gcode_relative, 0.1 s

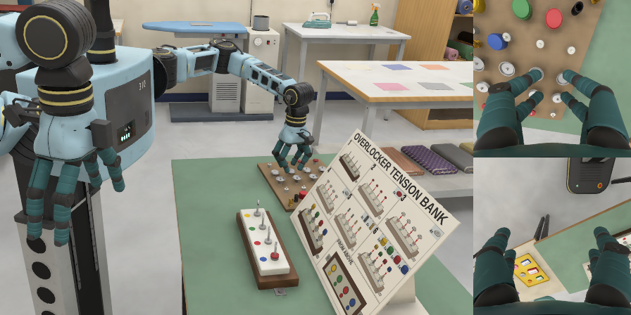R 259 -397 348, 0 0 -100, 0 100 0, 112, tips 19 -66 131, 19 66 131, -19 66 131, -19 -66 131. L 435 368 77, 0 -1 -100, -76 -65 1, 28, tips 19 22 131, 19 -22 131, -19 -21 131, -19 21 131. Base. Camera 578 -807 660, -23 87 -44, 96 28 5

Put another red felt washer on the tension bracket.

T2 G91 G1 X7.5 Y26.1 Z-3.8 A-0.1 B0.0 C1.0 S28.1
